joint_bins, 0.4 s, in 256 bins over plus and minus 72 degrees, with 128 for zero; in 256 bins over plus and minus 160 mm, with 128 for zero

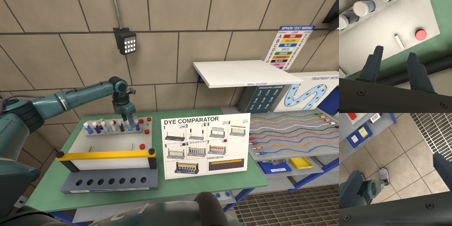R joints -66 48 20 135 -149 52 -152, 201 -368 864, 33 1 -94, -2 -100 -1, 110. L joints 72 54 -79 81 80 -86 5, 514 359 983, -1 1 -100, -35 -94 0, 38. Torso joints 501. Base. Head 15 40. Camera 111 22 1439, 74 20 -64, 26 -97 0

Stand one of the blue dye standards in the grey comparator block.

128 128 128 128 128 128 128 255 128 108 126 88 127 134 157 89 128 128 128 128 128 128
